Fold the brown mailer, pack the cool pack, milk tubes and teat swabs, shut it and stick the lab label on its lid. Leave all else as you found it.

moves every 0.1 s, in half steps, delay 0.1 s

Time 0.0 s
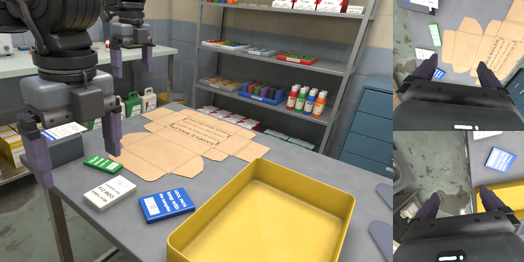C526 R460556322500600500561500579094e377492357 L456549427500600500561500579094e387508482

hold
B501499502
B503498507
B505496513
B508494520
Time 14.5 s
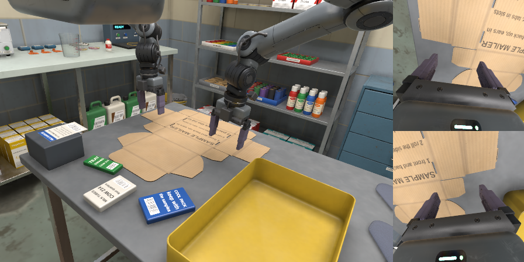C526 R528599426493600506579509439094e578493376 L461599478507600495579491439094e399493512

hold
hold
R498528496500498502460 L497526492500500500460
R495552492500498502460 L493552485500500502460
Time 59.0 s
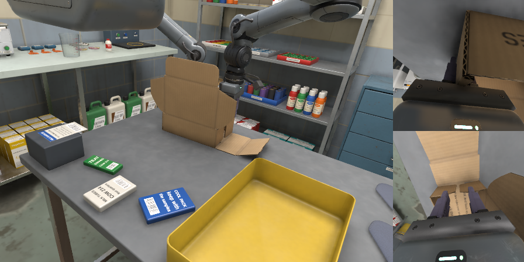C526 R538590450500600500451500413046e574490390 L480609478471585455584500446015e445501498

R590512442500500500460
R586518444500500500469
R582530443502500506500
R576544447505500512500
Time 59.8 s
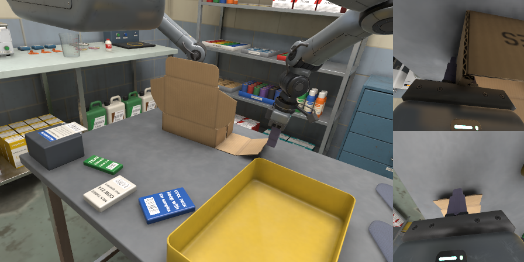C526 R568604431489599506451500413000e581493365 L480609478471585455584500446015e445501498

hold
hold
R494518496505500510500 L489516481
R488532497513500523500e499514488 L489514481
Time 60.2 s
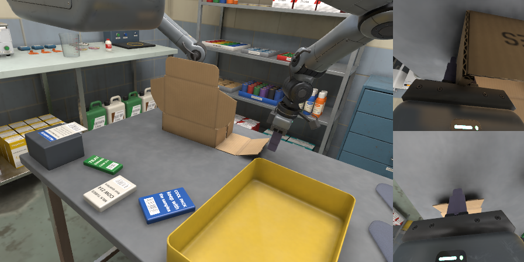C526 R568606431486599508451500413000e580495364 L480609478471585455584500446015e445501498

R482528497514500527500e497518482 L489510483
R478514503514500525500e497516484 L491508483
R472506506511500521500 L491508485
R469496512507500513500
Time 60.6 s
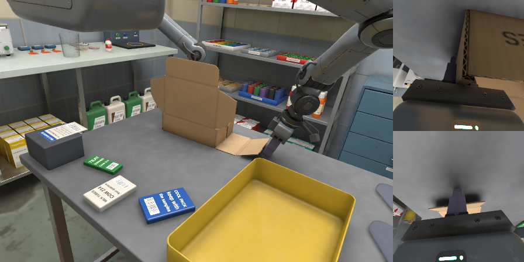C526 R564611432468593518451500413000e580498361 L480608478471584453584499446015e445501497

R467486514504500506500
R463478512
R465468512 L493510489
R463462512
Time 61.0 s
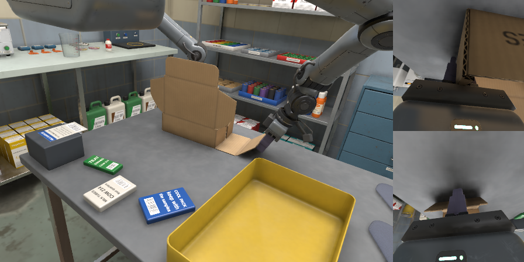C526 R558606435464591520451500413000e580497361 L480608478470583453584500445015e445501497

R463458514498500498500
R461456515496500496500
R456454521497496492500
R456456521495490486500
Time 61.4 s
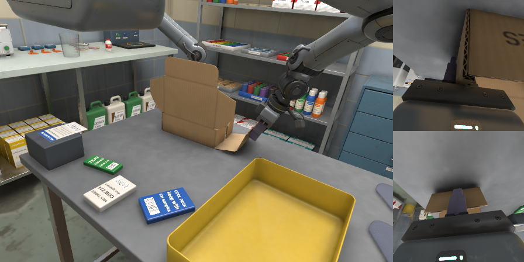C526 R551598439466592519451500413000e581495362 L480608478470583454584500445015e445501497

R455460517499470478500
R453468513506446474530e494470558
R460482499510424477500e495470548
R469492490513410481540e496474534
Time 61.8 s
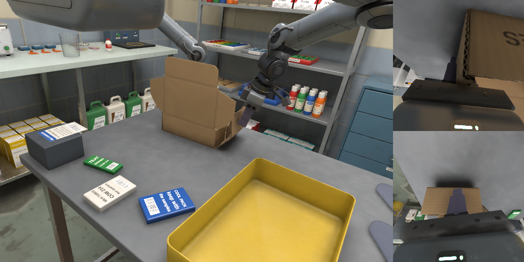C526 R542589443477596513472507404000e580490371 L480608478470583454584500445015e446501497

R479502487517404487540
R488508495521404491540
R487516511526406500540
R484522525528410504539
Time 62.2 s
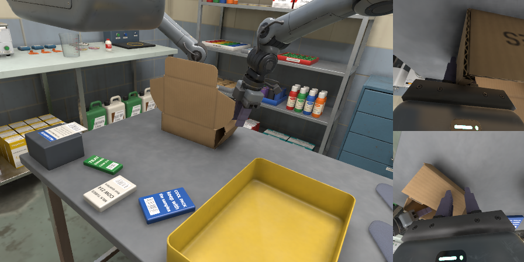C526 R538588443480597512541519411038e580486376 L480608478470583454583500445015e446501497

R478524533524430502500
R472524534516452499490
R466522528506472494500e481506551
R462520522499488488500
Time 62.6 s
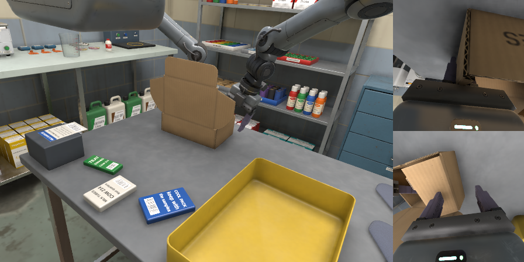C526 R533593450472595515581532451076e577488383 L480608478470583454584500445015e445501497

R465516518493498482500
R473514512489500479500
R486508505491502485500
R496504500496502494500
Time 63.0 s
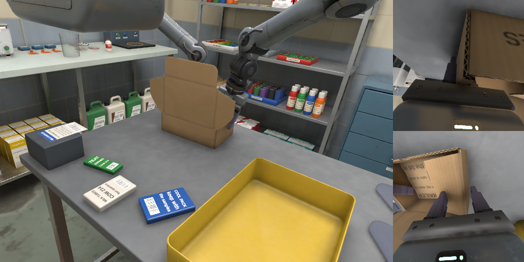C526 R526596454483598509586519453056e571488395 L480608478470583454584500445015e446501497

hold
hold
R503506490484500493500
R505510486469498486493
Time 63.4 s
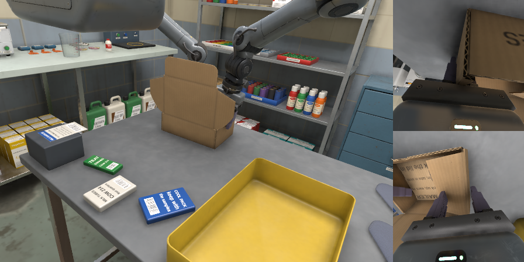C526 R526596454485599507586517452057e570488398 L480608478470583454584500445015e445501497

R501514482461498489500
R502518476460498497500
R500522472461498511500
R496526470460500521492
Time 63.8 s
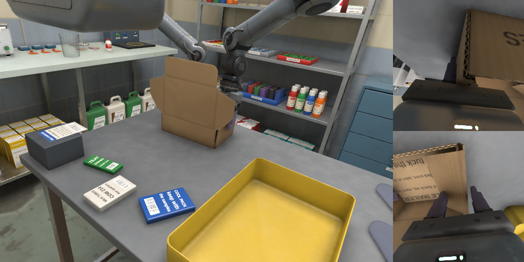C526 R527599451489597480587500451050e559490411 L480608478470583454583500445015e446501497

R498532464459500517500
R500532468461500507500
R500524476462502493500e396536561
R501518482465502484460e380532558
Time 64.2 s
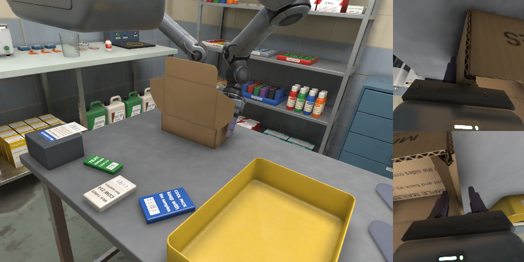C526 R526604446478587456587497451047e549497419 L480608478470583454583500445015e446501497

R498510494481500487500e417520537
hold
R505504492
R501504492498498498500
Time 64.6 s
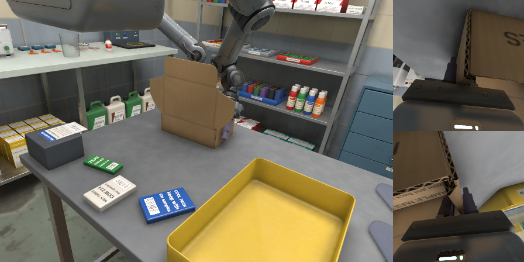C526 R526606445483581444586484451023e533501427 L479608478470583454584500445015e445501497

R499504492502498506500
R496504494505496512500
R496502494507496516500
R494502494507496515500
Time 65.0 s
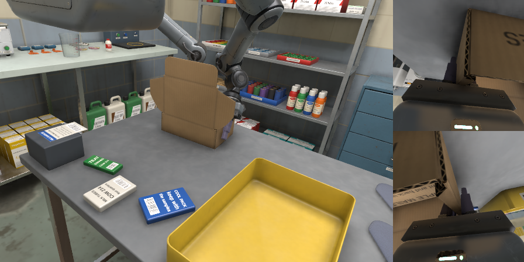C526 R526606445476582448586494450015e541499423 L480608478470583453584500446015e445501498

R496500494503496508500
hold
hold
R499508492498496500507
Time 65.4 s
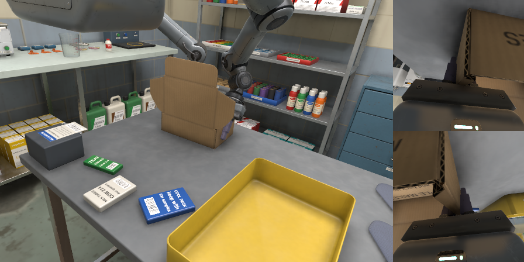C526 R526606445471582451586501450013e543499422 L479608478470583453584500445015e445501498

R499516490
R499522488
R497530486498496500500
R495530486498496500507
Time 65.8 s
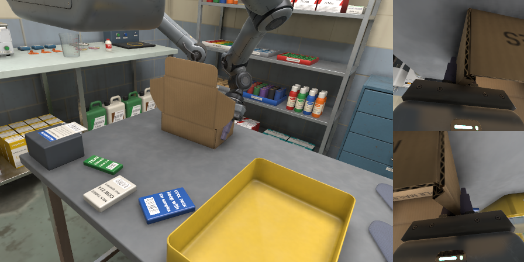C526 R526607445471582451587501450015e542500422 L480608478470583454584500445015e445501497

R493528482
R491526479494500504507
R491526477
hold
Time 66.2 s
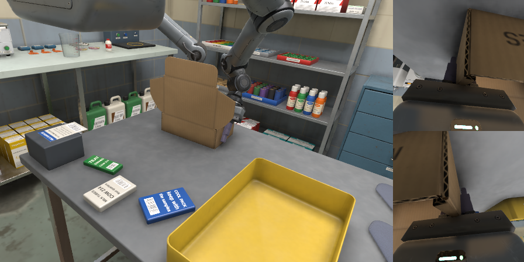C526 R526609446474585454587500451015e544500421 L480608478470583454584500445015e445501498

R490522475
hold
hold
L496502496500500500500
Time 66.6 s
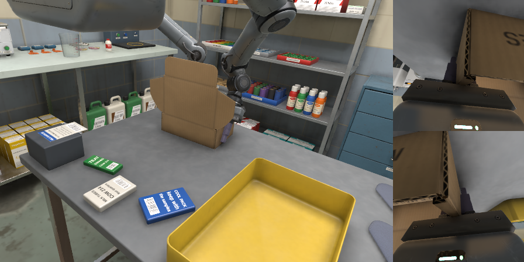C526 R526609446474585455587500451015e544500421 L480608478470583454584500445015e445501498

hold
hold
hold
L496502496500500500500
hold
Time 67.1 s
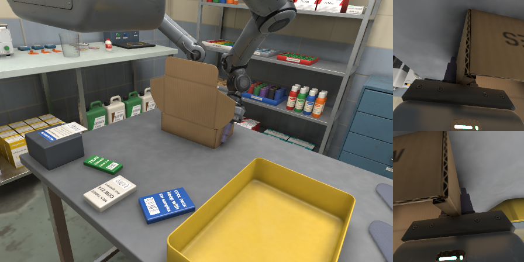C526 R526609446474585455587500451015e544500421 L480608478471584454584500446015e444501498

hold
hold
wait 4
R490522475487498507510 L496502496500500500510
R490522475487498507509
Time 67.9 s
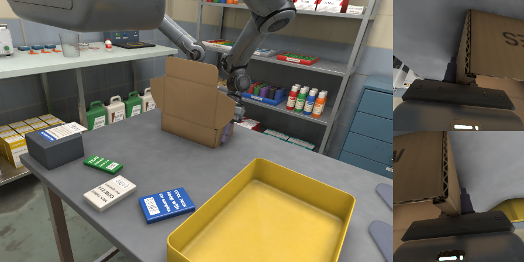C526 R526609446474585455587500451015e544500421 L480608478471584455584500446014e444500499

hold
hold
hold
hold
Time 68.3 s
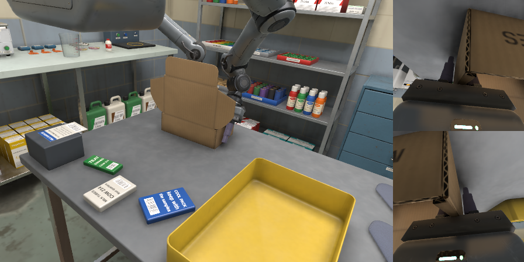C526 R526609446474585455587500451024e544500421 L480608478471584455584499446024e444500499

R490520475488500505516 L494500496500500502516
R495502482498500500500 L493484491508496497500
R501476492513498493500 L491464487523492487500
R507446509529498484500e584448447 L496444496540492479500
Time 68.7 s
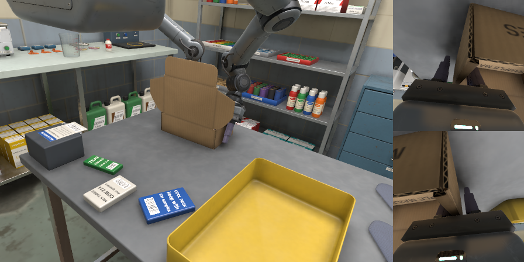C526 R526607444478588459587500451040e550497417 L478605476476589461586500448040e436497504

R516422529542500479500 L505428508548494473500
R524414530546502477500 L507422518544496473500
R525416522542500479540 L498424528536500478540
R534416508531500484540e550450441 L482422535525500486540
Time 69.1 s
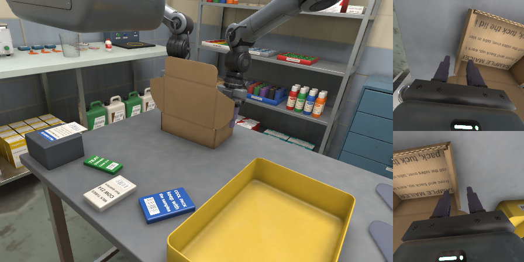C526 R531590450494599489587500451054e567482404 L479588480496600491587499451040e422484511

R548412497521500489540 L467416540516500493540
R557408488510500495526 L455412539510500497540
R560406478504500498500 L450410535504500498537e425436507
R554410474e524434439 L450414531e430432501
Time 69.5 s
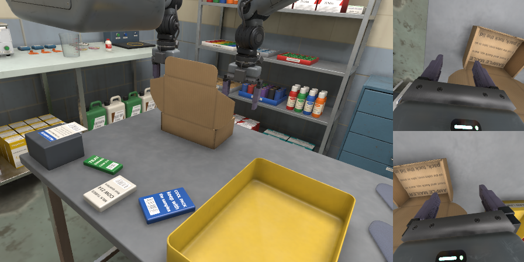C526 R541572448500600500587500451094e574474393 L472571487501600500587500451078e412475514

R548420475e513430451 L456424523e444434494
R529452484e506454472 L473454512e466458494
R510484495 L490486505
R500500500
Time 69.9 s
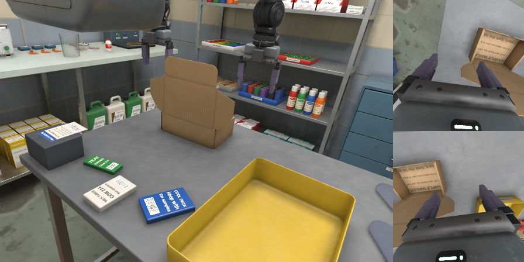C526 R549558443500600500587500451094e577461382 L464557492501600500587500451094e399462513

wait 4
L500500500
hold
R502500504
hold
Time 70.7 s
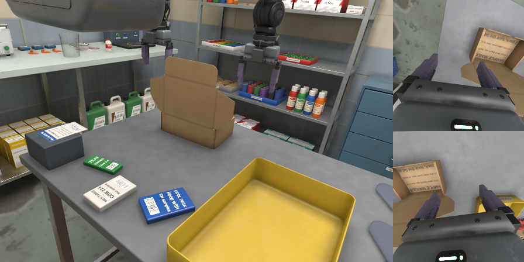C526 R549558443500600500587500451094e577461382 L464558492500600500587500451094e399462513

hold
hold
hold
B494499501
B483497504
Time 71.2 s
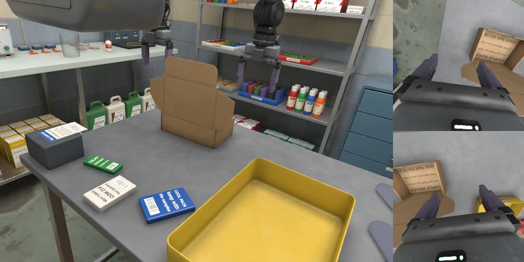C526 R549558444500600500587500451094e577461382 L464557492500600500587500451094e399462512

R496502496 B470495507
B459493509
B450491510
B444490512
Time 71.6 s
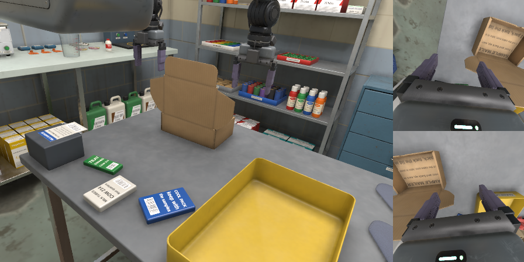C526 R542558436500600499588500453094e572461375 L457557482500600500588500453094e391462502

R500502498 B439490513
B437489513
B439489513
B442490513
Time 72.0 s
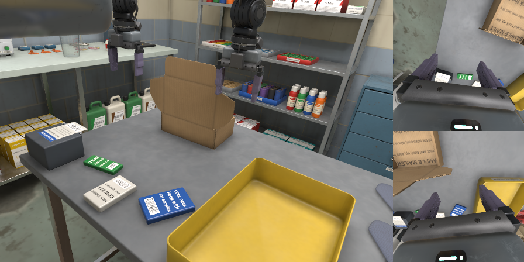C526 R528558416500600499590500456094e559461356 L440558459500600500590500456094e375462476

B448491512
B456492510
B466494507
B477496505
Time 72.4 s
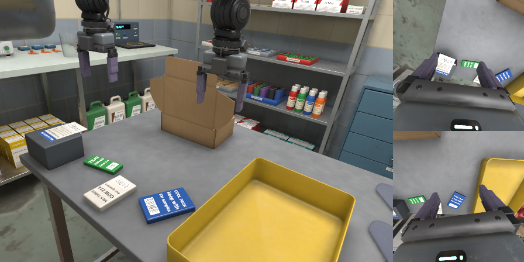C526 R515558396500600499592500460094e548461337 L425558435500600500592500460094e358462449

B489498502
hold
hold
hold
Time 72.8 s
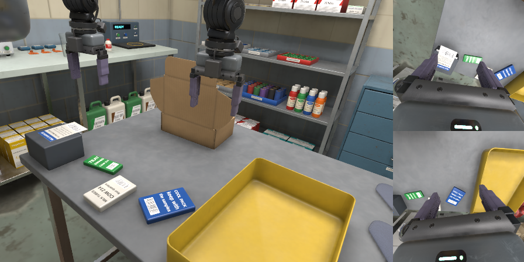C526 R513558393500600500592500460094e547461335 L423558432500600500592500460094e357462447

hold
hold
hold
R482520477500516500500 L514512473500504500500
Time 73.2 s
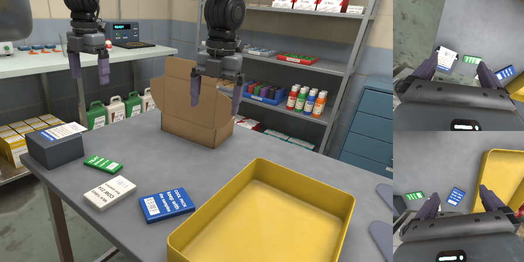C526 R513558393500600500592500460094e547461335 L423558432500600500592500460094e357462447

R459542451500534500500 L528526442500506500500
R441566428500548500500 L547544403500510500500
R431580419502556500500 L560556380500514500500
R435584422500554500500e500560506 L565564370500516500500e645546490
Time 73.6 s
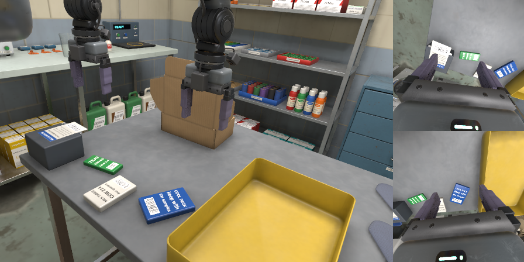C526 R505567384500600500581500441094e548467334 L429563420500600500590500456094e368465448

R444580432500548500500e493558514 L563566374500516500500e646552478
R452580443500542500500e491562513 L556566385500514500500e631558463
R457582449500534500500 L551564395500512500500e615558456
R470580466500524500500 L547566403500512498500
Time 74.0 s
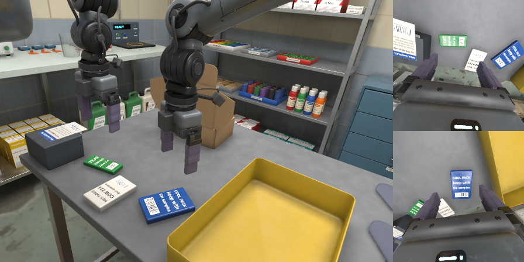C526 R492585369500600500554500416094e547481336 L442577393499600500584501446094e399477442

R485578483500514500500 L544570413500510498500
R494570494 L532572438498508500500
R498558498 L518572463
R500534502 L505574486500502500500
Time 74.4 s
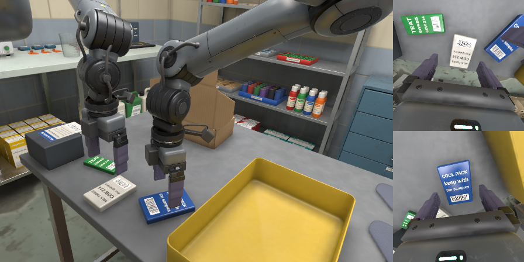C526 R487603363500600499543499410094e544495337 L452595373500600500580500440094e418494429

L502568496
R502500500 L500540500
L500512502500500498500
hold
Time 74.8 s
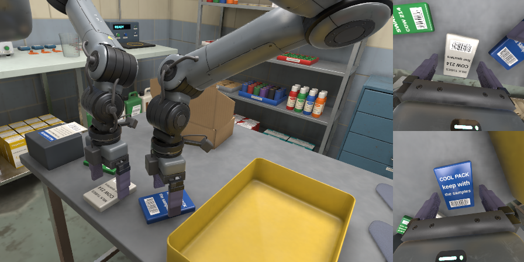C526 R488606364500600500543500410094e544496337 L452606372500600500579500439094e418500427

hold
R500500500 L500500500500500500494
R500504502 L498504498
R500508504 L496506496
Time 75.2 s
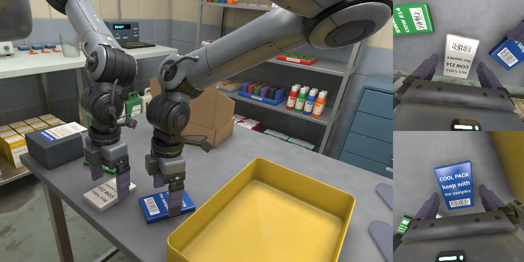C526 R488606364500600500543500410094e544496337 L452606372500600500579500439094e418500427

R500510504 L496508494
R500510502 L498510496
R500512500 L498512498
R500512500 L500512500
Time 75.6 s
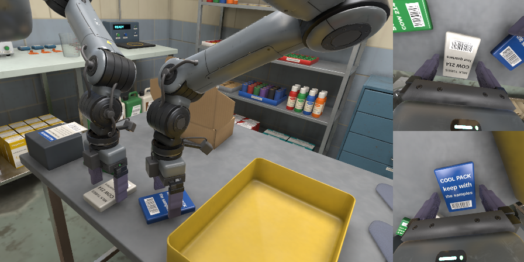C526 R488608365500600500543500410094e543497337 L451608371500600500579500439088e418501426

R500510500 L500512500
R500510500 L500510500
R500510500 L500508500
R500508500 L500508500
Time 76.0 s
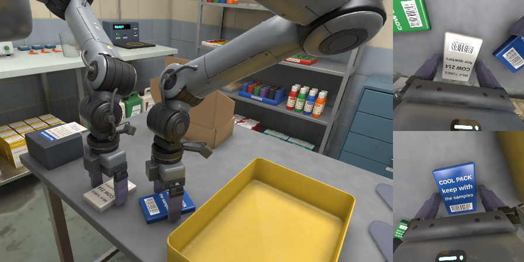C526 R487611365500600500543500410094e543499337 L451611371500600500579500439088e418503425

R500504500
hold
R500500500502500500480 L500500502500500500476
hold
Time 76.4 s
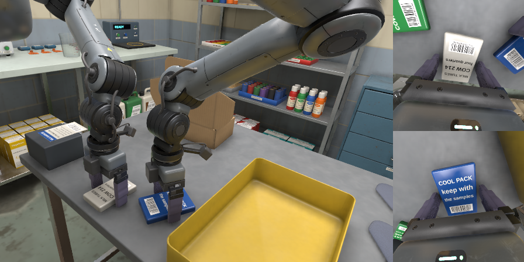C526 R487612365500600500543500410094e543500337 L451612371500600500579500439088e418504425

R500500500500500500500 L500500500
hold
R500500500
hold
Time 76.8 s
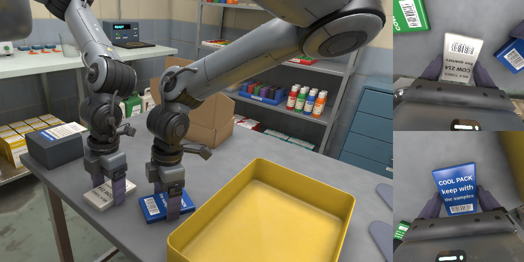C526 R487612365500600500543500410080e543500337 L451612371500600500579500439070e418504425

hold
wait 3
R500476500 L500474500e506478504
R500448500 L500446500
R504424504e512450503 L502426506
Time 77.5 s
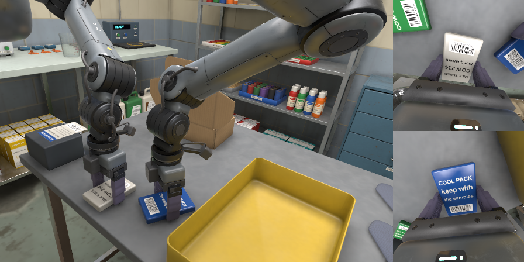C526 R487608364500600500543500410080e544497337 L451608371500600500579500439070e419499426

R507412509500496500500e516438501 L497420516
R522402524500486500500e516430493 L487416541500498500500
R540398537498476500500e519422485 L479418571500496500500
R551398551498470500500e517422481 L474420596500496502500
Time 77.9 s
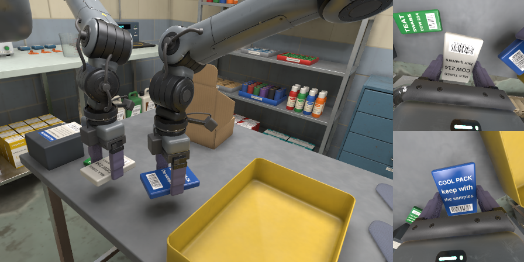C526 R491588367500600501550500413080e548481335 L449590377501600500580499440070e412486435

R560404558500464500500e511424479 L469424610500496502500
R572406567500458500500 L468432612500496500500
R577410573500454500500 L468438614500496500500
R570426567500458500500 L466440624500496500500
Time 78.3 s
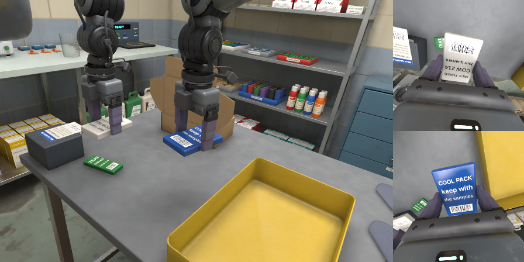C526 R505567381500600500572500431080e550466330 L443574401500600500582500442070e390471445

R553446552500466500500 L463442632500494500500
R528472528500482500500 L461446632
R509490509 L464452622502496502500
L474466592502496500500
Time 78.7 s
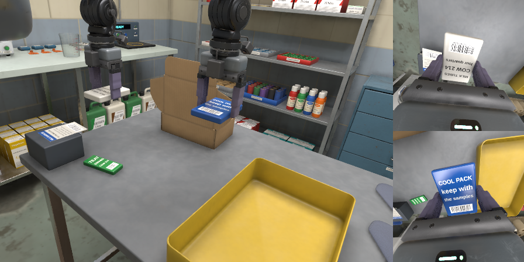C526 R515557390499600500585501447080e549462330 L435562430500600500584499445070e369463447

L484478563500496500500
L492490532e488488497
L497498510
hold
